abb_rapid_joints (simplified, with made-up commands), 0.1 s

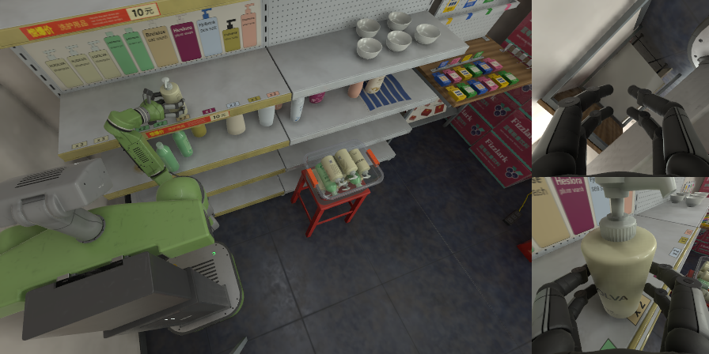R joints -23 2 82 64 -21 -124 164, 573 -229 1110, 60 -70 -38, -76 -65 0, 69, tips 18 -43 147, 18 42 147, -18 42 146, -18 -43 146. L joints 1 -22 20 33 114 143 -105, -66 235 467, -97 14 -19, 4 -71 -71, 20, tips 18 18 146, 18 -18 147, -18 -18 147, -18 18 147. Torso joints 533. Base. Camera -267 -328 1863, 44 -16 -88, -34 -94 0
T_ROB_R: MoveAbsJ [-23.1,1.5,81.6,64.4,-20.6,-123.8,164.4], v10, fine, tool0;
T_ROB_R: g_MoveTo 68.5;
T_ROB_R: Set_thumb [18.4,-42.8,146.5];
T_ROB_R: Set_index [18.4,41.8,146.8];
T_ROB_R: Set_middle [-18.4,42.4,146.4];
T_ROB_R: Set_ring [-18.4,-42.6,146.4];
T_ROB_L: MoveAbsJ [1.1,-21.8,19.9,33.4,114.4,142.6,-105.0], v10, fine, tool0;
T_ROB_L: g_MoveTo 19.6;
T_ROB_L: Set_thumb [18.4,17.7,146.3];
T_ROB_L: Set_index [18.4,-17.9,146.7];
T_ROB_L: Set_middle [-18.4,-17.9,146.5];
T_ROB_L: Set_ring [-18.4,17.7,146.5];
Set_torso [533.2];
Set_base [0.0,0.0,0.0];

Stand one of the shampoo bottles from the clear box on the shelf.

T_ROB_R: g_MoveTo 50.6;
T_ROB_R: Set_thumb [18.4,-29.5,144.6];
T_ROB_R: Set_index [18.4,20.8,143.4];
T_ROB_R: Set_middle [-18.4,22.2,143.5];
T_ROB_R: Set_ring [-18.4,-22.5,143.4];
T_ROB_L: g_MoveTo 19.2;
T_ROB_L: Set_thumb [18.4,17.6,146.3];
T_ROB_L: Set_index [18.4,-17.4,146.2];
T_ROB_L: Set_middle [-18.4,-18.3,146.6];
T_ROB_L: Set_ring [-18.4,17.6,146.2];
Set_base [0.0,-0.1,0.0];
